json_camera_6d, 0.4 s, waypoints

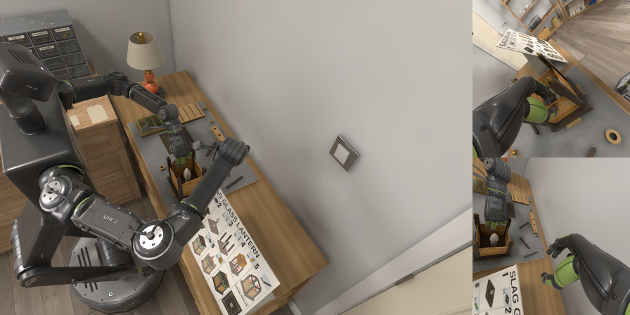R -21 20 986, -9 61 79, 18 -77 61, 41, tips 15 19 124, 24 75 126, 6 75 125, -10 41 66, -22 39 59. L -243 24 1244, -1 66 75, -45 -67 59, 1, tips 16 -38 124, 23 -55 125, 8 -54 126, -9 -41 57, -21 -39 54. Base. Camera 1130, 8 -62 -78
{"right": {"position": [-0.021, 0.020, 0.986], "rotation": [-0.979, -0.197, 0.046, 0.183, -0.768, 0.614], "gripper": 0.041, "thumb": [0.015, 0.019, 0.124], "index": [0.024, 0.075, 0.126], "middle": [0.006, 0.075, 0.125], "ring": [-0.010, 0.041, 0.066], "little": [-0.022, 0.039, 0.059]}, "left": {"position": [-0.243, 0.024, 1.244], "rotation": [-0.895, 0.325, -0.306, -0.446, -0.674, 0.589], "gripper": 0.001, "thumb": [0.016, -0.038, 0.124], "index": [0.023, -0.055, 0.125], "middle": [0.008, -0.054, 0.126], "ring": [-0.009, -0.041, 0.057], "little": [-0.021, -0.039, 0.054]}, "base": [0.000, 0.000, 0.000]}

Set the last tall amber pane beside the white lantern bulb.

{"right": {"position": [-0.021, 0.020, 0.986], "rotation": [-0.979, -0.197, 0.046, 0.183, -0.768, 0.614], "gripper": 0.041, "thumb": [0.014, 0.019, 0.124], "index": [0.024, 0.075, 0.126], "middle": [0.006, 0.075, 0.125], "ring": [-0.010, 0.041, 0.066], "little": [-0.021, 0.039, 0.058]}, "left": {"position": [-0.243, 0.025, 1.244], "rotation": [-0.895, 0.325, -0.306, -0.446, -0.674, 0.589], "gripper": 0.012, "thumb": [0.016, -0.034, 0.124], "index": [0.023, -0.060, 0.125], "middle": [0.007, -0.061, 0.125], "ring": [-0.009, -0.041, 0.060], "little": [-0.021, -0.039, 0.057]}, "base": [0.000, 0.000, 0.000]}
